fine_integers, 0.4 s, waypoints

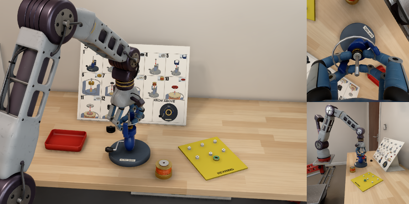R 777 -242 112, 0 0 -100, -73 68 0, 21, tips 17 -19 130, 18 18 132, -18 7 129, -18 -6 128. Camera -517 -414 952, 87 5 -50, 7 -100 1
77681,-24189,11156,-12481,28812,39,2122,1707,-1945,13009,1842,1777,13248,-1842,686,12853,-1842,-647,12843

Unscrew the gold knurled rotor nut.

77680,-24242,11081,-12446,28821,79,3180,1709,-2693,13062,1842,2387,13071,-1842,1513,12862,-1842,-1564,12850
